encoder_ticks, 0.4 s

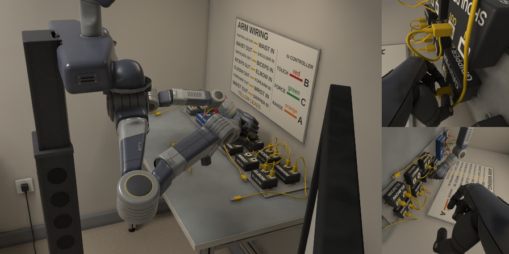R joints 96 69 -91 122 96 -39 -96, 458 -236 1053, 85 0 -53, 1 100 0, 23, tips 16 20 106, 16 73 108, 7 43 74, -10 40 66, -22 39 59. L joints 21 50 -43 40 83 -44 -126, 725 148 851, 75 0 -66, -2 100 -1, 4, tips 15 -33 106, 18 -59 110, 6 -45 63, -10 -43 56, -22 -41 51. Torso joints 601. Base. Camera -150 -1199 1637, 35 83 -43, 93 -37 3
3141,2836,1014,3439,3142,1608,953,23,16,20,106,16,73,108,7,43,74,-10,40,66,-22,39,59,2287,2618,1556,2508,2993,1551,614,4,15,-33,106,18,-59,110,6,-45,63,-10,-43,56,-22,-41,51,601,0,0,2048

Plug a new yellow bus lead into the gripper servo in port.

3146,2837,1015,3443,3144,1607,952,24,16,20,106,16,73,108,7,43,74,-10,40,66,-21,39,59,2303,2610,1548,2545,2971,1545,643,13,16,-25,105,17,-72,108,6,-45,71,-10,-40,63,-21,-39,58,601,0,0,2048
